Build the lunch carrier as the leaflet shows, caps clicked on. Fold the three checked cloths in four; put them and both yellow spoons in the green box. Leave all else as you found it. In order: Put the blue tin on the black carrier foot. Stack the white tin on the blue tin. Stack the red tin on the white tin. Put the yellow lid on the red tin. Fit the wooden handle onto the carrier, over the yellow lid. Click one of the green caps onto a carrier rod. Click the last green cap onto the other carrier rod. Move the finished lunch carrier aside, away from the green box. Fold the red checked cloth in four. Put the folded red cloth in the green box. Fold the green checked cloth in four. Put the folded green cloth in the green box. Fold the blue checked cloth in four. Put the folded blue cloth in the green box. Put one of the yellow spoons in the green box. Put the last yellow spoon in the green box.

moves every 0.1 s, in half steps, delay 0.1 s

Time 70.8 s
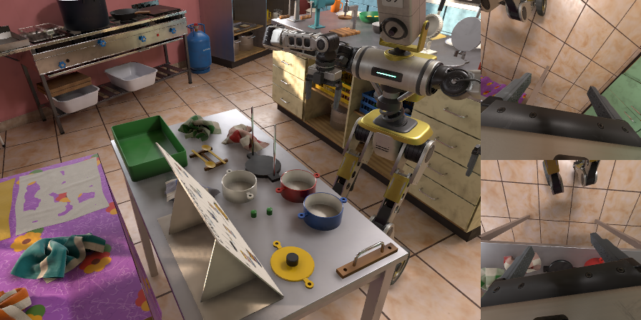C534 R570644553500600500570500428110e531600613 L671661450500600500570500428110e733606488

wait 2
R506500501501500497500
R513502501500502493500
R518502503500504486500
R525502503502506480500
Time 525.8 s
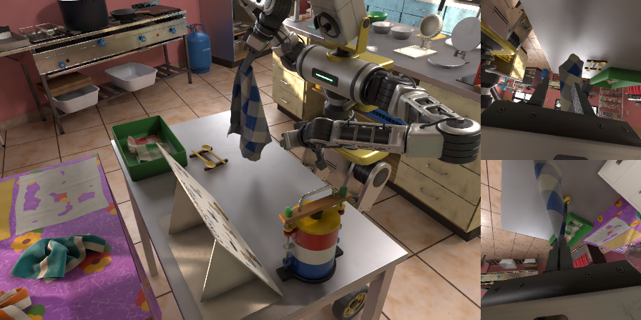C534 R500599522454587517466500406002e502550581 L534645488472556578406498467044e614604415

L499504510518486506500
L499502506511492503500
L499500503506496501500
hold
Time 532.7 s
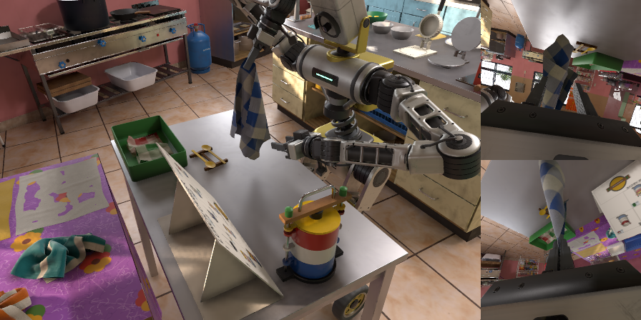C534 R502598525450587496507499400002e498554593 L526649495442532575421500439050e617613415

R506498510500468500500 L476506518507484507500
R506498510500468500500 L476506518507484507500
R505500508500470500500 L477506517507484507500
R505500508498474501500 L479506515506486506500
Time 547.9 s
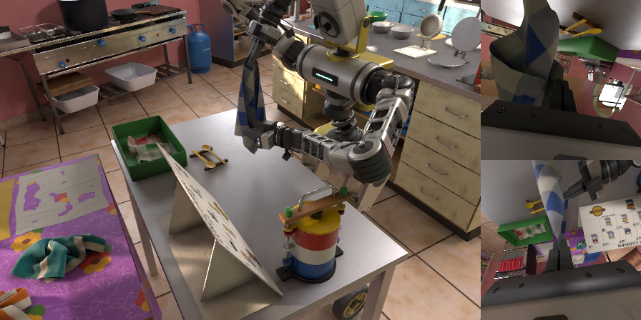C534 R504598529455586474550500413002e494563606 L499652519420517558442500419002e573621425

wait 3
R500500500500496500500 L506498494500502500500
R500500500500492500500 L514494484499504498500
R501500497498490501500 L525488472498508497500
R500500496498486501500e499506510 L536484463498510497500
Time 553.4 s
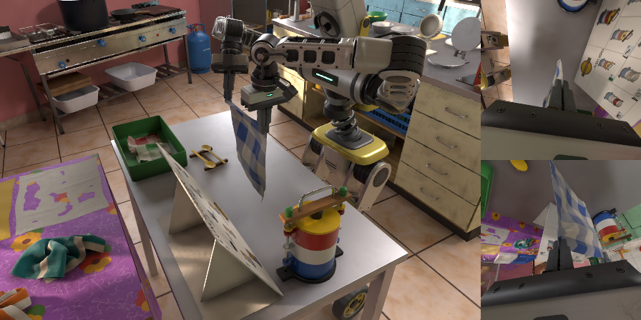C534 R487616508490579439599500484002e482590611 L512619458498600505411500454002e583565434

R470518486502498499500 L472518485e478506507
R469524484 L472522485e476512503
R475526487 L477524486e481512500
R491528496502500499500 L491526494e493510497
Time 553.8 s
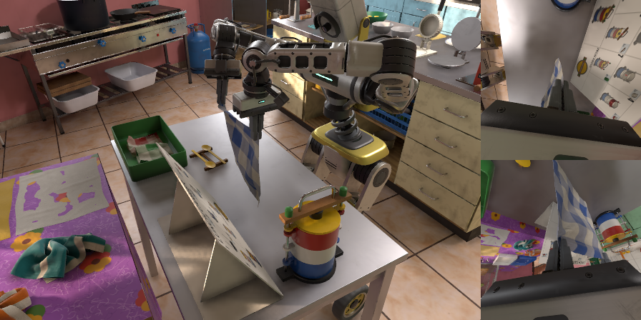C534 R481620505491579440599500485002e480592609 L507622455498600505411500455002e578567435

R507528503e500502504 L507528503e505508492
R518528510504500500500 L520528509e514504489
R527528516507500500500 L527528514e519502488
R531530519509500499500 L530528514e521502489
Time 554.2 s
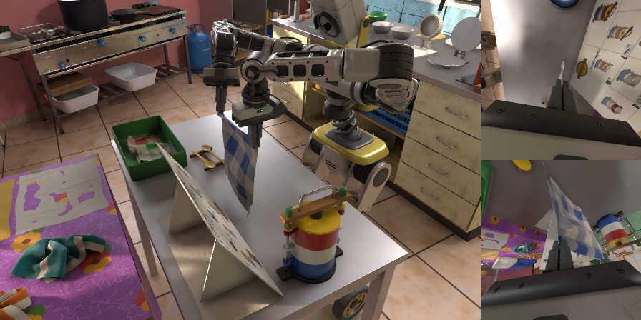C534 R481626505492580441599499485002e480592609 L507628455497600504411500455002e578568434

R532530518511500498500 L531528516e521502489
R531528516511500498500 L531528516e520502490
R531528516512500500500 L533530515
R532530518512500500500 L531530516
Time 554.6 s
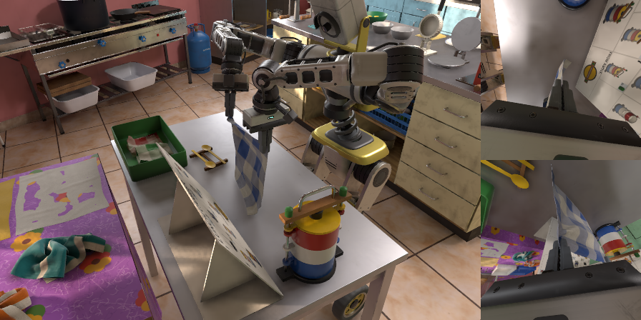C534 R488633509492584447599499485002e480593609 L514635458497600504411499455002e583569431

R531532519512500497500 L531532516
R529532517512500497500 L530532514
R528532515513498499500 L530532514
R528534515513498499500 L530534514
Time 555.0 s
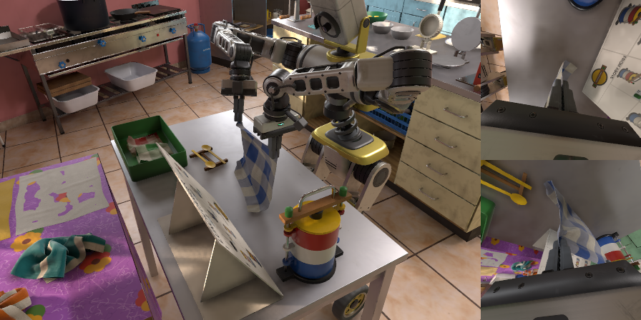C534 R495639512493588454599499484002e479593607 L521641462497600504411499455002e586570429

R529534517511500498500 L530534514e510502496
R529532517511500498500 L528532515e508500497
R529532517512500500500 L528530515e507502496
R528534515512500500500 L529534513e506506494
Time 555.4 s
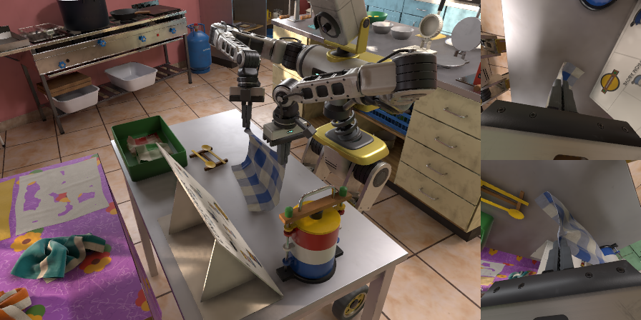C534 R502647515495592461599499485002e478593604 L527649465497600504411499455002e588571428

R527534516511500498500 L529534513
R529532517511500498500 L530532514e504518488
R528532515511500498500 L530532514e504526483
R528530515511498498500 L527532514
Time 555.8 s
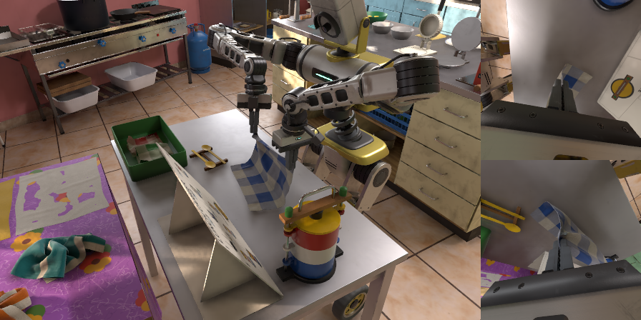C534 R508654519495595469599500484002e477594599 L534656468497600504411500455002e589573426

R524528516509498499500 L524528511
R517522513507500500500 L518520510
R511514507504500500500 L512514504
L506508501
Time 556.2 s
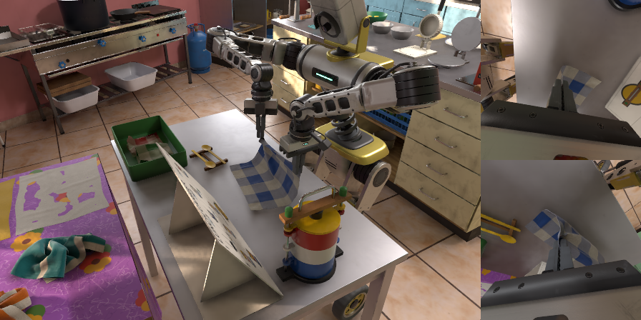C534 R513660522496597475599500485002e476596595 L539662471497600505411499455002e589577424

R501502502502500499500
hold
hold
R497502499500502500500 L496502498501502497500
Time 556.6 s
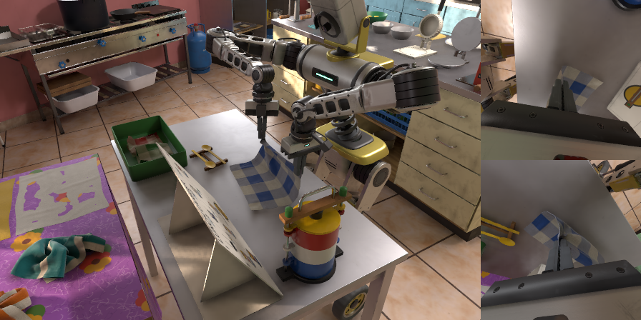C534 R514661522497597476599499485002e475596594 L539663471497600505411500455002e589577424

R497508499498504497500 L491506496
R496516500494506494500 L480512494501504494500
R491520501493508493500 L472516494504508491500
R488524500492510491500 L471520495505508490500
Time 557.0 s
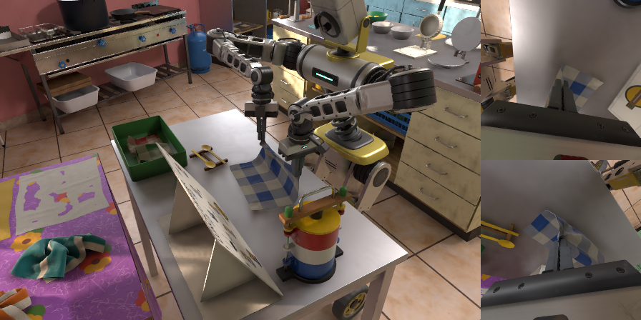C534 R514663522498597474598497482002e475598596 L537664470500600506410502456002e586578424

R487528499490512492500 L470522493504508491500
R483528496487512494500e505520535 L471524492502508492500
R478526495485512495500 L470526493503506493500
R474526495483512496500 L470526493503506493500
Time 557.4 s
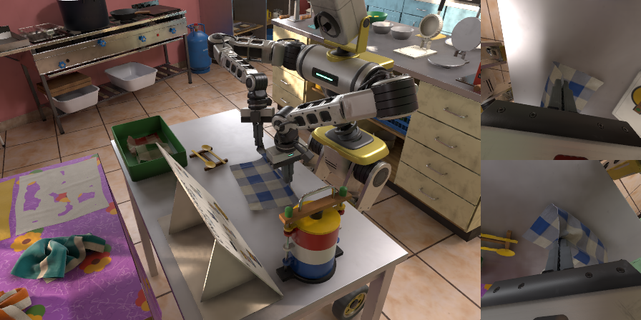C534 R511669522501594467596490474002e476603602 L531669469508599508408510462002e578583426

R474528495483512496500 L471526495504506491500
R474526495485512498500 L472526494504506491500
R475524494486512497500 L472526494503504493500
R477524493487510499500 L475524494501504494500e469516515
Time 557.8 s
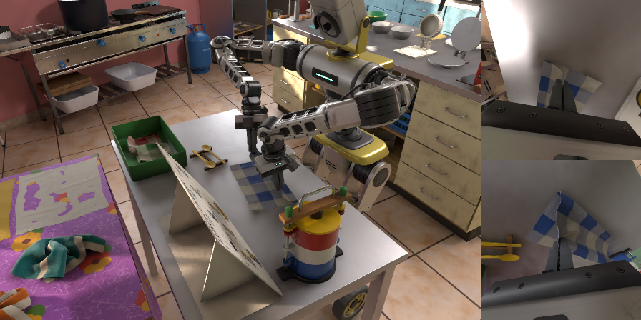C534 R505675521500590456593484467002e479609610 L524675468515598510407517466002e571589428

R477524493488510500500 L475522494501504494500
R478522495488508500500 L475522494503504493500
R478520495490508499500 L477522493503502493500
R478520495490510499500 L480522494501502494500
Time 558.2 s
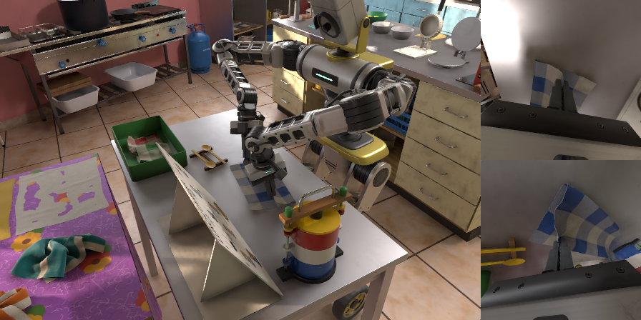C534 R500680519497585448591480462002e480613614 L519680467520597512407522469002e564593430

R480520494491510501500 L480522494501504494500
R481518496491508501500 L480522494501502494500
R482516497491508501500 L480518494502502496500
R486514497 L486514497502502496500
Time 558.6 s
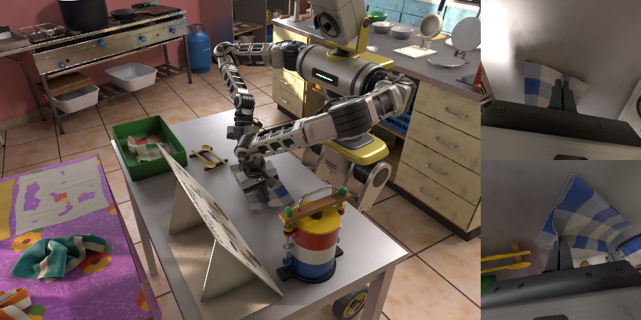C534 R495684518493582443588478458002e482616616 L514685465524596512408527471002e559599433

R492508498497504499500 L492508498
R497504499497502499500 L494504499
hold
R500500500
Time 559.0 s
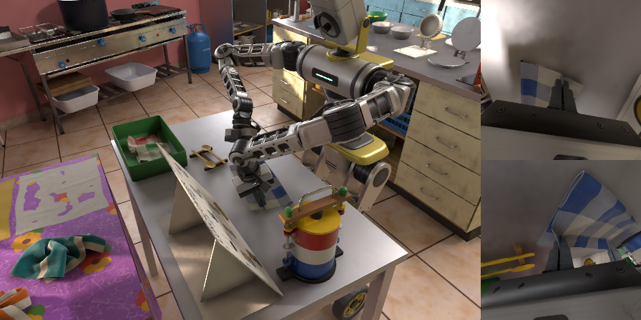C534 R493686518491580440587476456002e482618617 L512687465526596513408529472002e557601435

hold
R500500500500500500510 L500500500500500500510
R500500500500500500504 L500500500502500499504
L500500500502500499497
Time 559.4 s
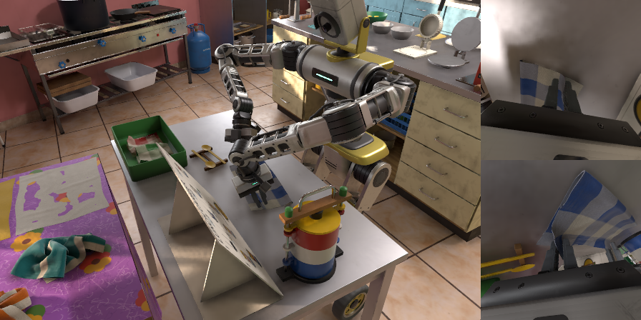C534 R493686518491579440587476456012e482618617 L512687465526596513408529472009e557601435

R499500498500500500506
R499500498500500500512 L500500500500502500507
R498500501
R497500502502500499503 L497502499498500501500
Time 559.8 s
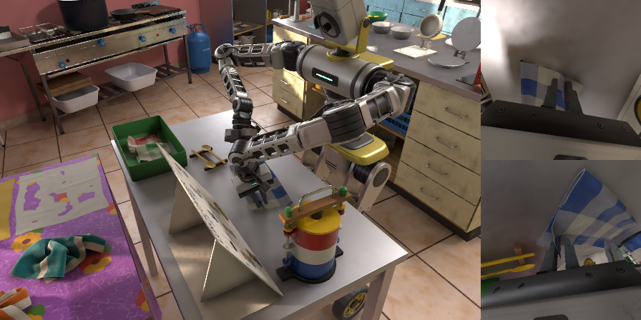C534 R493686518491579440587476456014e482618617 L512687465526595514408529473014e557602435

R494502501504500502500 L489502497497500507500
R489502502506500506500 L482502497497500514500
R486498504507500507500 L475500494494500520500e507484496
R482496504510500508500 L472498494491500524504e506476499
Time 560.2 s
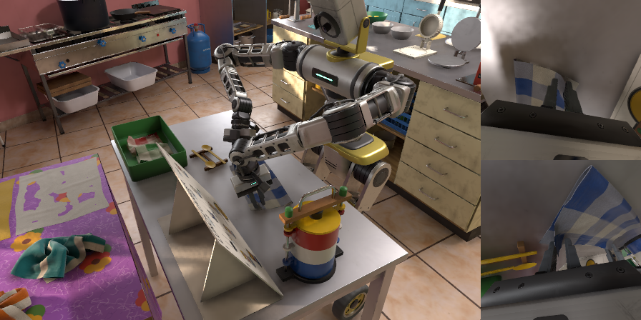C534 R491686518489581443587480455017e482618616 L509688464520597512406522472014e558601435

R482490504512502509500 L471494492491500524500e508478497
R485482502515504509503 L476490491494502520506
R495472496514506508500 L480480494498508515500
R506468494515510505503 L488474496500514512508
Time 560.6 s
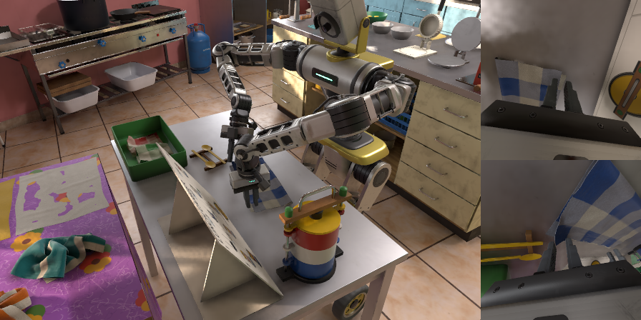C534 R488683519483585451587490452020e480615613 L503686463503600506404505473018e559597434

R514464489514512500500 L493468497500522507500
R522462486515514498500e482474441 L499466498502530503503
R527462483515516498500e480470434 L502466499503534501500
R529462482513516499504 L503466498504536500500
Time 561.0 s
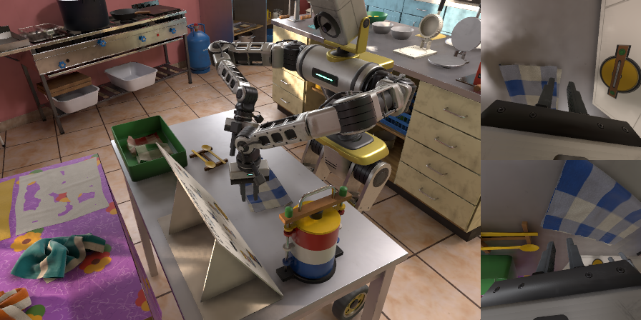C534 R491675516479590463582496443023e477611604 L502679462500600507400501491025e562594432

R531470481513516499500 L504470500504536500500
R530478476511516498500 L506478499504534500503
R531486471507514496500 L504484500504536500500
R533492470506514494500 L506488501503536498500e500500500
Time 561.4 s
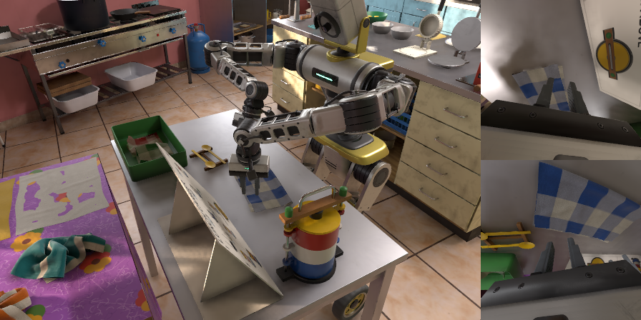C534 R498669511476593473575500434027e474606588 L503673462502599510402500519028e564593431

R534494467504514495500 L507490500503534498500e497498502
R534494467504514495503 L506490499503534498500e500500500
R534494467504514495500 L506490499503534498500e502502499
R534494467504514495504 L506490499503536498503e500502500
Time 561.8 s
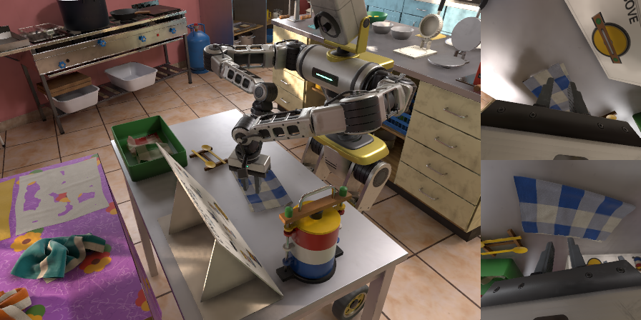C534 R505668504477595479567500426030e474605574 L504671462507599511410501544028e564593430

R532494468504516495500 L506490499504536500500e502500499
R534494467504516495500 L509490499505534497500
R534498464504516495500 L507492500503534498500
R534500460504516495500 L507496503503536498503
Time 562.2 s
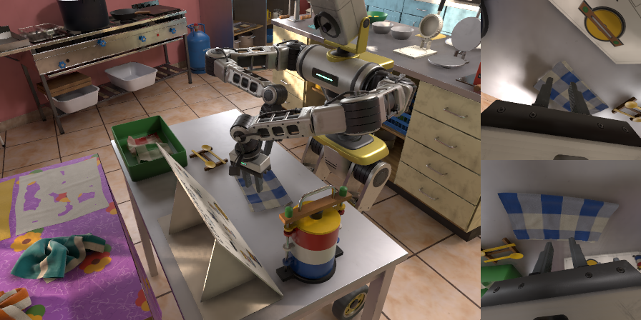C534 R513667497479597485558500418031e477605561 L506668462512599512425501566031e564594430

R534504453502518496500 L508502505503536498500
R535510447501520494503 L508508505503534498500
R535516443501522494500 L507512507501534497500
R533518439502522496500 L505512508501534497500e489500509
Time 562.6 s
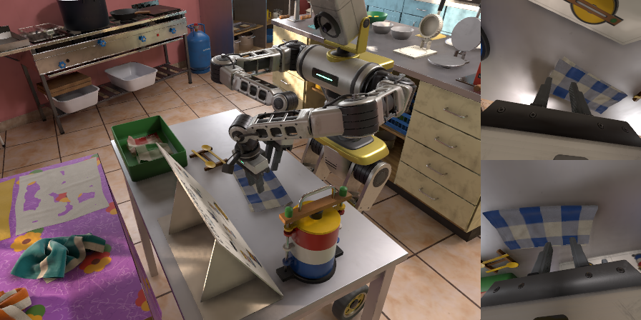C534 R520668486481598490545500411034e482607547 L508669462516598511446500584034e564596431

R532516442501520497500 L508512509502534499500
R531514448501518497500 L507512507502530499500
R522510460499514498500 L506510506501522497500
R513508475499510498500 L502506503501514497500
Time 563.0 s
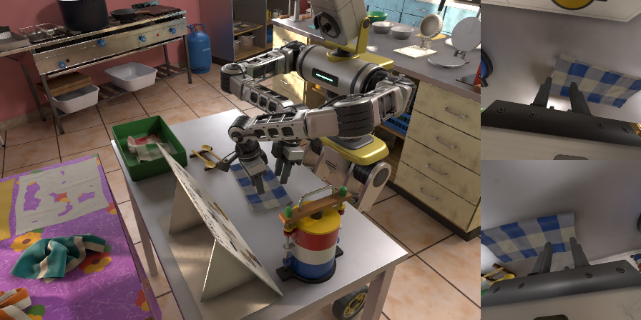C534 R527672474482598495531501405034e491610534 L509672464520598507467500594034e561597432

R505504490 L501502502500506500500
hold
hold
R500500500 L500500500500500500500
L500502500500500500503
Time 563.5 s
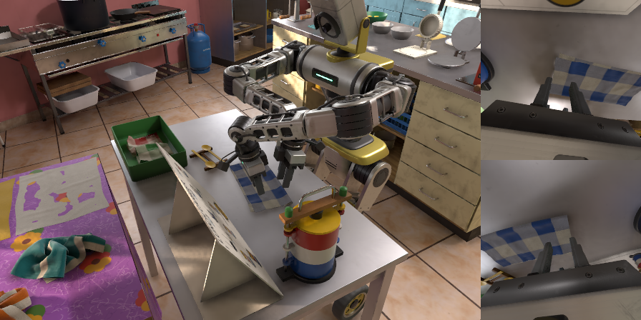C534 R528672472482598495528500404034e494611532 L509672465520598506471500596034e561597432

R501506497 L500506500
R500514496503498501500 L502514499503500501504
R499526491504498502500 L503526498504498502500
R500536488504498502500 L505534497504498502500
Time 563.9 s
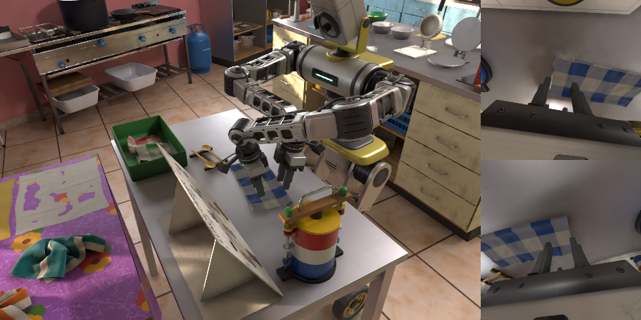C534 R528674471482598496529501404034e494612531 L510674464520598507471499596038e561598432

R500540488504498502500 L506540499506498501500
R501540490504498502500 L506540499504498502503
R502536492503498501500 L503536498503498501500e499516498
R501530494 L503530498503498501500e500508500
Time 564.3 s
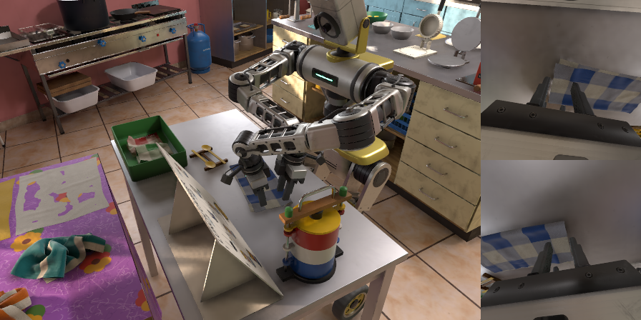C534 R528683469480598499530505405034e498616528 L511683464519598511470495595041e562603430

R499524498 L500526500e500510500
R500520500 L500520500
R500512500500500500500 L500512500
R500510500 L501510502
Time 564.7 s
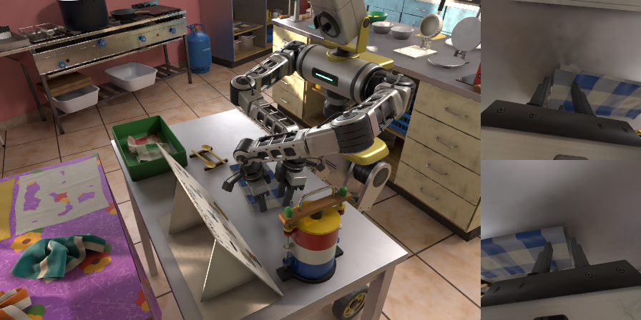C534 R528688468480598499531505405034e499619527 L511688464518598512469494595041e562606430

L500504500
hold
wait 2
R500502500
R498504501
